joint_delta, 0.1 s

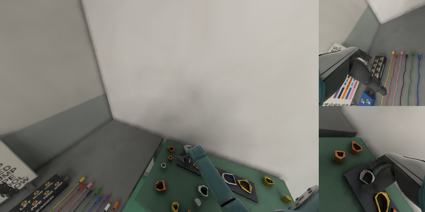R joints 1 13 7 98 -4 -64 29, 432 -386 33, 1 0 -100, 85 -52 1, 56, tips 15 11 125, 24 81 125, 6 82 126. L joints 110 82 -122 129 51 -55 61, 409 341 257, 0 0 -100, -100 0 0, 96, tips 15 12 123, 21 -106 124, 4 -106 125. Torso joints 468. Base. Head -25 30. Camera 108 -38 690, 79 -36 -50, -42 -91 0

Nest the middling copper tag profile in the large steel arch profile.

R499500500504501497500503t500499500i500503500m500503500 B500500500 E501501
